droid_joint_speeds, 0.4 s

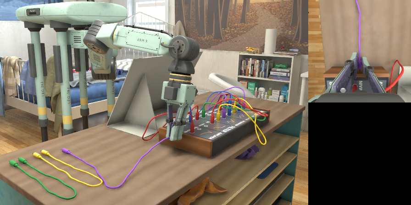R joints 47 118 -117 62 116 -84 97, 831 -257 65, 0 -19 -98, -100 1 0, 11. Torso joints 600. Base. Camera 1339 -927 368, -64 73 -24, 76 65 0

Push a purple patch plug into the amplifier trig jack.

[0.02, -0.04, 0.19, -0.01, -0.11, -0.13, 0.05, 0.92, -0.002, 0.000, 0.000, 0.000]
